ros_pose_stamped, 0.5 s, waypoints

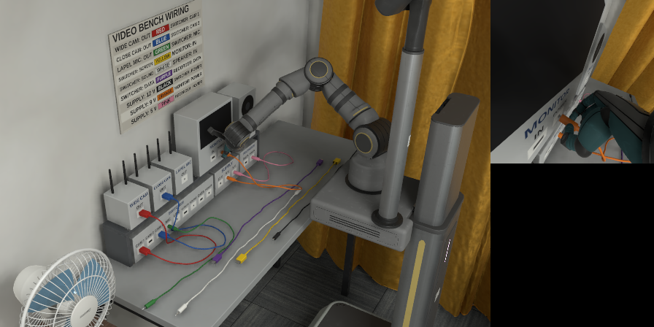R 530 109 155, 49 4 -87, 7 -100 0, 1, tips 14 29 90, 15 47 92, 5 38 53. Base. Camera -453 1535 1174, 46 -72 -52, -84 -54 0
pose: {position: {x: 0.5300, y: 0.1087, z: 0.1554}, orientation: {x: -0.967, y: -0.036, z: -0.253, w: 0.010}}
gripper: {position: 0.0015}
thumb: {thumb_x: 0.0136, thumb_y: 0.0285, thumb_z: 0.0901}
index: {index_x: 0.0152, index_y: 0.0475, index_z: 0.0925}
middle: {middle_x: 0.0054, middle_y: 0.0377, middle_z: 0.0527}
base: {forward: 0.0000, left: 0.0000, turn_left: 0.000}

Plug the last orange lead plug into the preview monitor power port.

pose: {position: {x: 0.5402, y: 0.1116, z: 0.1577}, orientation: {x: -0.966, y: -0.039, z: -0.257, w: 0.012}}
gripper: {position: 0.0000}
thumb: {thumb_x: 0.0169, thumb_y: 0.0432, thumb_z: 0.0822}
index: {index_x: 0.0189, index_y: 0.0317, index_z: 0.0818}
middle: {middle_x: 0.0054, middle_y: 0.0377, middle_z: 0.0526}
base: {forward: 0.0000, left: -0.0004, turn_left: 0.000}
